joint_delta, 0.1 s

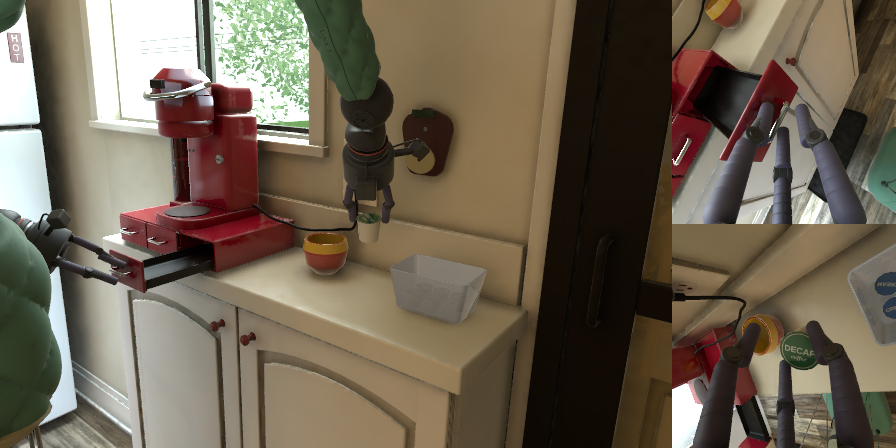R joints 17 37 10 92 43 16 116, 670 -258 158, 52 32 -79, 12 -95 -30, 53. L joints 35 22 68 106 125 59 -45, 358 79 40, 67 -57 -47, -69 -71 -12, 27. Torso joints 404. Camera -91 -790 381, 75 60 -26, 63 -78 1

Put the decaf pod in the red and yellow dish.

R450548484467447525535497 L500500500500501500501501
